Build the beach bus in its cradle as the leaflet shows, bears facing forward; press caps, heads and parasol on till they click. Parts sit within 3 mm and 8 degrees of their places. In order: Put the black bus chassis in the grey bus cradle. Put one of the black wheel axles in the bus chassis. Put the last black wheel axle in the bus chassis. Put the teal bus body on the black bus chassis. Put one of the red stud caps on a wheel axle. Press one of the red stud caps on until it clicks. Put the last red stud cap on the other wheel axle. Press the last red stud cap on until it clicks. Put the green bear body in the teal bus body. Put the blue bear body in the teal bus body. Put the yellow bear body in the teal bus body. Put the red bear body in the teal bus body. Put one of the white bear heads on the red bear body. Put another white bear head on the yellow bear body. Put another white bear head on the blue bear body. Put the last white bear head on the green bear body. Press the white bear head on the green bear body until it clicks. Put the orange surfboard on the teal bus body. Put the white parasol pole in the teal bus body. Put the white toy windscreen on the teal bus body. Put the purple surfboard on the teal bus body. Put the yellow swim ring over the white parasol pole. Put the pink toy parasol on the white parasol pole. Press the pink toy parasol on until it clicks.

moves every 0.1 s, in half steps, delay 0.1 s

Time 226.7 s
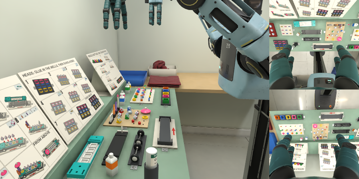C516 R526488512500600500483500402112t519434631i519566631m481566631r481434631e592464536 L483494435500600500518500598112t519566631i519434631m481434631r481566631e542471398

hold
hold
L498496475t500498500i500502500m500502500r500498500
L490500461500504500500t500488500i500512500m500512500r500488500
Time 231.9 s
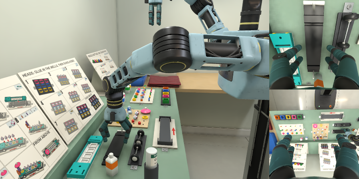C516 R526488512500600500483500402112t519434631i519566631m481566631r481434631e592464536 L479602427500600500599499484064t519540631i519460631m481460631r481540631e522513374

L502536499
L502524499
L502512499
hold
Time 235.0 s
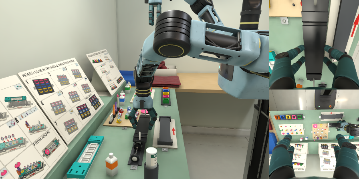C516 R526488512500600500483500402112t519434631i519566631m481566631r481434631e592464536 L514595446500600500599500484047t519532631i519469631m481469631r481532631e523501379

L612506558
L601516551
L580524539
L559530528
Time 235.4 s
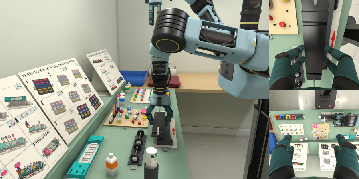C516 R527488513500600500483500402112t519434631i519566631m481566631r481434631e592463536 L529597454500600500599500484047t519532631i519469631m481469631r481532631e524500390

L536526517
L520518508
hold
hold
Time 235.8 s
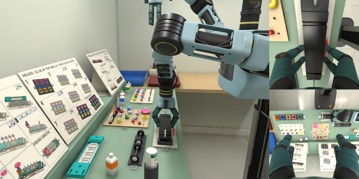C516 R526488513500600500483500402112t519434631i519566631m481566631r481434631e592463536 L534601456501600500599500484047t519532631i519469631m481469631r481532631e524502394

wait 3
L500498500504500501500
L499498503506500500500
L498504501506500500500
L500508500
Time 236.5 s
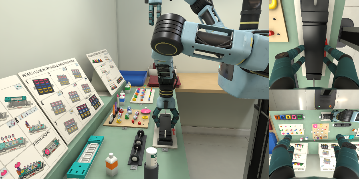C516 R526488513500600500483500402112t519434631i519566631m481566631r481434631e592464537 L533601457501600502599500484047t519532631i519469631m481469631r481532631e524502393

L501510496
hold
L501502491
L500502489
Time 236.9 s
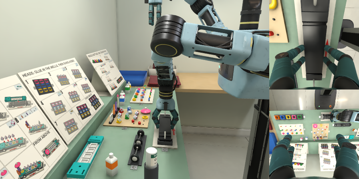C516 R526488513500600500483500402112t519434631i519566631m481566631r481434631e592464537 L533602456501600503599500484047t519532631i519469631m481469631r481532631e523503393

hold
L501504496498500501500
L501506497494500502500
L502508499492500503500
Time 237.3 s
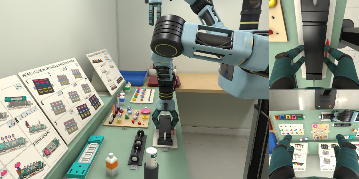C516 R526488513500600500483500402112t519434631i519566631m481566631r481434631e592464537 L533603456500600502599500484047t519532631i519469631m481469631r481532631e523503393

L502506499
L503504501
L502502499500500500500
L502500499
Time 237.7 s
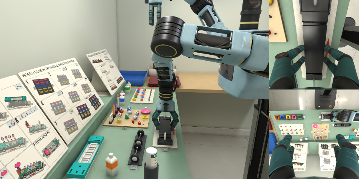C516 R526488513500600500483500402112t519434631i519566631m481566631r481434631e592463536 L533604456500600500599500484047t519532631i519469631m481469631r481532631e524504395

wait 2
Lt500496500i500507499m500507499r500492499
Lt501500500i500499500m500501500r500501500
Lt500502500i500498500m500498500r500502500
Lt500504500i500496500m500496500r500504500
Lt500508500i500492500m500492500r500508500
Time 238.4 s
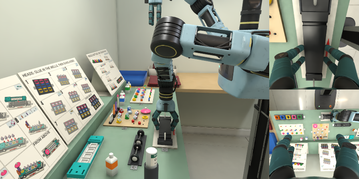C516 R526488512500600500483500402112t519434631i519566631m481566631r481434631e592464536 L533604456500600500599500484052t519535631i519466631m481466631r481534631e524504395

Lt500506500m500492500
Lm500495500r500504500
hold
hold
hold
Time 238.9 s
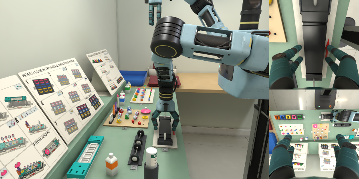C516 R526488512500600500483500402112t519434631i519566631m481566631r481434631e592464536 L533604456500600500599500484064t519540631i519460631m481460631r481540631e524504395

L501478497
L501458497
L501442497500496500500e505468485
L498442494502492499500t500506500i500494500m500494500r500506500e507466483
L485452488504482499500t500513500i500487500m500487500r500513500
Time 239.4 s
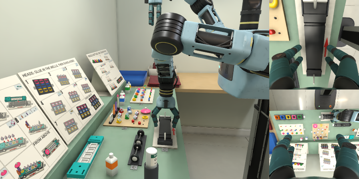C516 R526488512500600500483500402112t519434631i519566631m481566631r481434631e592464536 L533598456500600500599500485065t519541631i519459631m481460631r481540631e524499392

L472464482506470498500
L467478478508460499500
L469488479508456499500
L472494480509454501500
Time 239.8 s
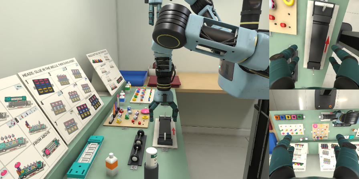C516 R526488512500600500483500402112t519434631i519566631m481566631r481434631e592464536 L528592453500600505600500506089t519553631i519447631m481447631r481552631e525496386

L472496480510452503500
L471498479510452503500
L468500477510452503500
L466500476508454504500
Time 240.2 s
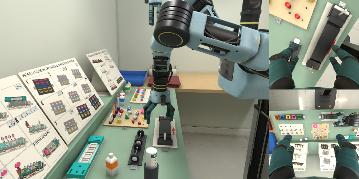C516 R526488512500600500483500402112t519434631i519566631m481566631r481434631e592464536 L523591450497600509595500530090t519553631i519447631m481447631r481553631e525495380

L463500475508454504500
L463498475508454506500e506488481
L464498477508452506500
L464498477507452508500
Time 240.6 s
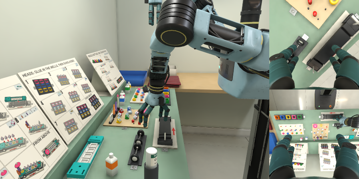C516 R526488512500600500483500402112t519434631i519566631m481566631r481434631e592464536 L517591447492599512584500555090t519553631i519447631m481447631r481553631e526493376

L464500477506452506500e499510473
L464500477507454508500e497516473
L466502476507454508500e496526470
L467502478505454509500e496526476
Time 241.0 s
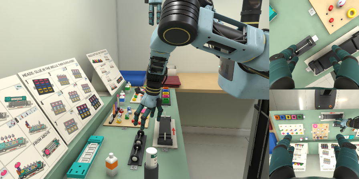C516 R526488512500600500483500402112t519434631i519566631m481566631r481434631e592464536 L510591443485598513565500576090t519553631i519447631m481447631r481553631e525495372

L472504480505452509500e496522484
L472506482503452509500
L472510482503452509500
L472514482503456509500e494520500
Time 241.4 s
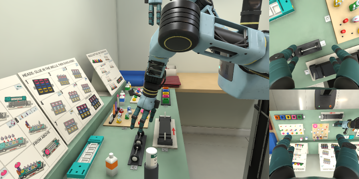C516 R526488512500600500483500402112t519434631i519566631m481566631r481434631e592464536 L505592440477597511542500591090t519553631i519447631m481447631r481553631e525498370

L473518484503460509500e492532494
L478518487503466508500e492532496
L485516488500474506500
L494510494
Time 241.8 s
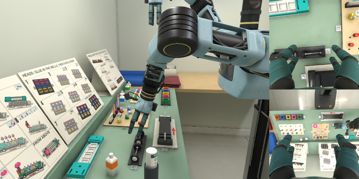C516 R526488512500600500483500402112t519434631i519566631m481566631r481434631e592464536 L500595437471595506520499598090t519553631i519447631m481447631r481553631e524502369

hold
hold
hold
L502510499
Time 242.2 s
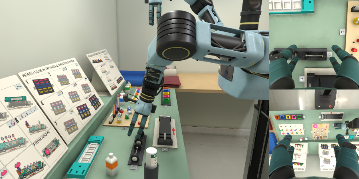C516 R526488512500600500483500402112t519434631i519566631m481566631r481434631e592464536 L500596437469595505516500599090t519553631i519447631m481447631r481553631e524503370

L502520499502500499500
L502530499
L502532499
L502530499
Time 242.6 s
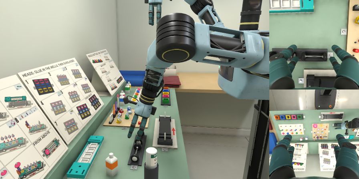C516 R526488512500600500483500402112t519434631i519566631m481566631r481434631e592464536 L499600437470595505516500599090t519553631i519447631m481447631r481553631e523505371

L502528499
L501518497
hold
hold
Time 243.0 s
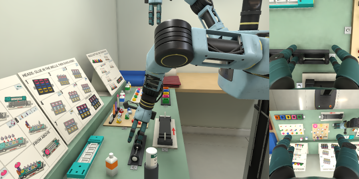C516 R526488512500600500483500402112t519434631i519566631m481566631r481434631e592464536 L499604437470595505516500599090t519553631i519447631m481447631r481553631e522507372

L502500499t500494500i500505500m500505500r500496500
hold
Lt500495500i500505500m500505500r500496500
Li500502500m500502500r500499500
